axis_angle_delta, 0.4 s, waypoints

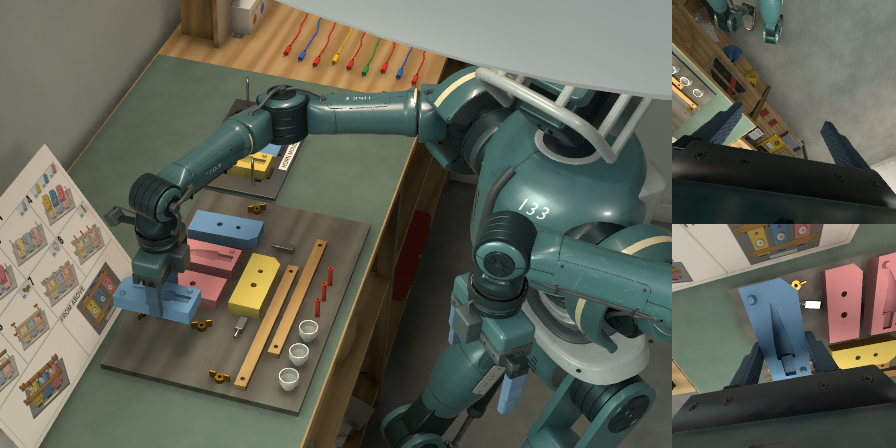R 592 -233 114, 1 -1 -100, -65 -76 0, 56. L 323 263 345, 0 0 -100, 0 100 0, 110. Base. Camera 879 947 1336, -34 -67 -66, -91 42 4

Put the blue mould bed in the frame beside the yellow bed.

right position: -10.0 -13.3 0.6; rotation: 0.32 0.93 -0.18 0.3; gripper: 4.6
left position: 0.0 0.0 0.0; rotation: 0.82 -0.50 -0.30 0.1
base: 0.0 0.0 0.0
